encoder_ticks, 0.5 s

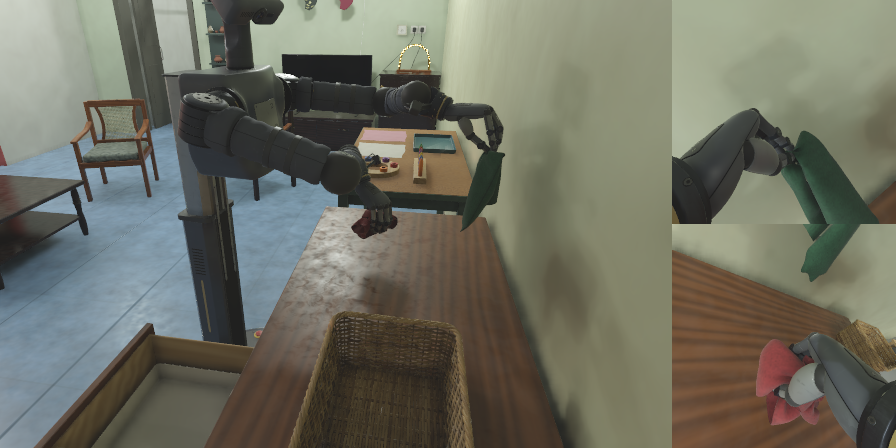R joints 73 1 -103 102 42 -108 132, 430 51 902, 3 -1 -100, 87 -48 3, 18, tips 15 28 124, 21 62 125, 4 61 125, -12 56 122, -28 57 109. L joints 84 18 -76 90 20 -67 67, 701 -18 1181, 56 -10 -82, -81 14 -57, 0, tips 15 -37 125, 22 -51 126, 4 -50 125, -13 -47 122, -28 -49 109. Torso joints 746. Base. Camera 633 -1062 1445, -26 87 -43, 96 29 0
2883,2056,877,3211,2529,820,3545,18,15,28,124,21,62,125,4,61,125,-12,56,122,-28,57,109,3003,2254,1188,3068,2276,1288,2815,0,15,-37,125,22,-51,126,4,-50,125,-13,-47,122,-28,-49,109,746,0,0,2048

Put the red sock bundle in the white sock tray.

2883,2056,878,3211,2530,820,3545,15,15,30,124,21,60,125,4,61,126,-12,55,122,-28,58,109,3003,2254,1188,3069,2276,1288,2815,0,17,-54,119,20,-40,121,4,-46,124,-12,-47,121,-28,-49,109,746,2,0,2010
